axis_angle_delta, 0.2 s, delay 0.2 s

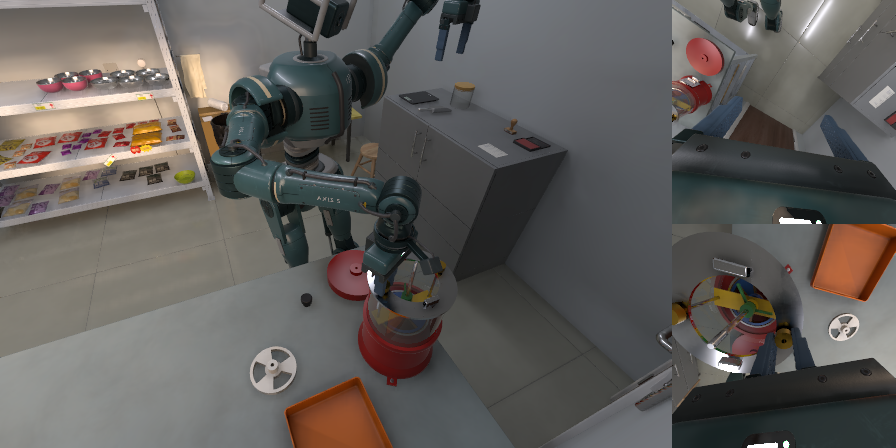R 569 -305 278, 0 0 -100, 8 -100 0, 22. L 317 269 568, 0 0 -100, 0 100 0, 110. Base. Camera 763 -653 775, -52 54 -66, 72 70 1

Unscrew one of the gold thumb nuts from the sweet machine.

right position: 0.0 0.0 0.0; gripper: 3.3
left position: 0.0 0.0 0.0
base: 0.0 0.0 0.0
